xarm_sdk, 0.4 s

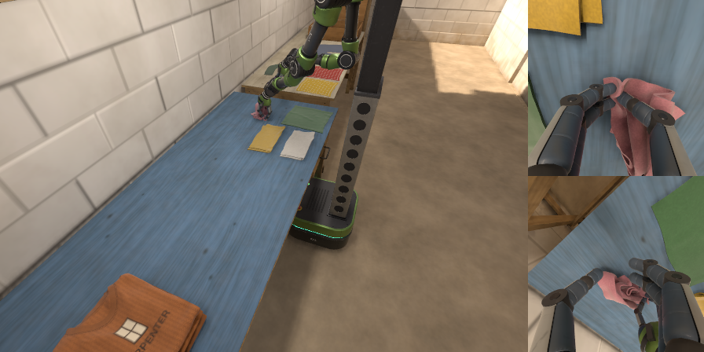R 455 -302 953, 14 0 -99, -86 50 -12, 36, tips 0 -27 145, 12 26 147, -12 26 146. L 491 -82 820, 0 0 -100, 100 0 0, 0, tips 0 10 145, 12 -8 147, -12 -7 147. Base. Camera -128 1414 1725, 29 -69 -67, -93 -37 -2
right.set_servo_cartesian([455.3, -301.9, 952.9, -173.2, 4.1, -119.7])
right.set_gripper_position(243)
right.move_thumb(0.0, -27.2, 145.5)
right.move_index(11.5, 26.0, 146.6)
right.move_middle(-11.5, 25.9, 146.5)
left.set_servo_cartesian([490.6, -82.0, 820.4, 179.9, 0.1, 89.8])
left.set_gripper_position(0)
left.move_thumb(0.0, 9.7, 145.0)
left.move_index(11.5, -8.0, 146.7)
left.move_middle(-11.5, -6.8, 146.8)
base.move(0.0, 0.0, 0.0)

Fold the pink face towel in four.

right.set_servo_cartesian([455.7, -301.9, 952.8, -173.2, 4.0, -119.7])
right.move_thumb(0.0, -27.0, 145.5)
right.move_index(11.5, 25.8, 146.9)
right.move_middle(-11.5, 26.1, 146.5)
left.set_servo_cartesian([485.3, -69.0, 857.3, 180.0, 0.0, 89.8])
left.move_thumb(0.0, -0.1, 141.0)
left.move_index(11.5, 1.2, 143.3)
left.move_middle(-11.5, 1.5, 143.4)
base.move(0.0, 0.1, 0.0)
